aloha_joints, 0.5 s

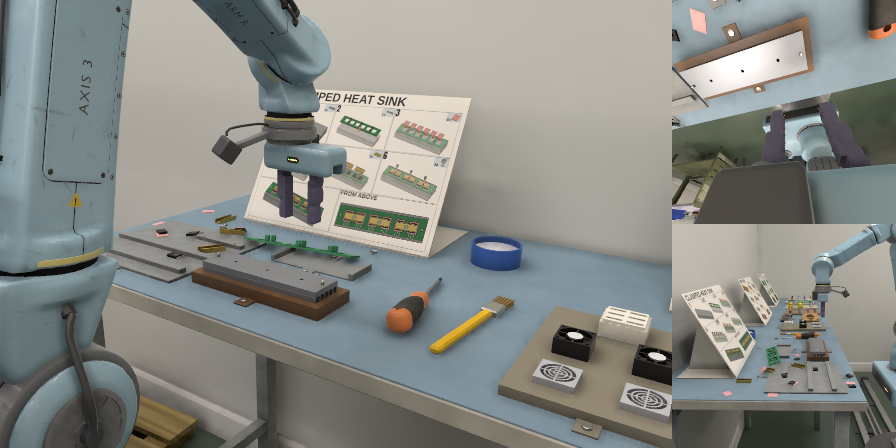R joints 2 6 8 115 -20 70 -9, 432 39 139, -1 0 -100, -7 -100 0, 36. Torso joints 355. Base. Camera -153 -412 335, 81 52 -28, 55 -84 2
[0.033, 0.097, 0.146, 2.006, -0.352, 1.230, -0.154, 0.50, 0.355, 0.000, 0.000, 0.000]

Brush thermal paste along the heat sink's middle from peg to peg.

[0.222, 0.252, 0.023, 1.921, -0.327, 1.152, -0.396, 0.50, 0.355, 0.000, 0.000, 0.000]
